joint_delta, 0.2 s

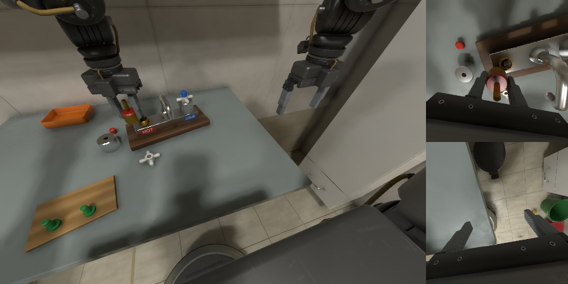R joints -14 141 31 118 -68 46 149, 400 -377 117, 0 0 -100, 0 -100 0, 110. L joints 134 6 -118 83 -74 46 146, 541 98 102, 1 0 -100, -28 -96 0, 41. Torso joints 466. Base. Head -18 45. Camera 128 -26 343, 67 -22 -71, -31 -95 0

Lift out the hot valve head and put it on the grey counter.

R501499500500500500500500 L510600531654512450566486 B500500500
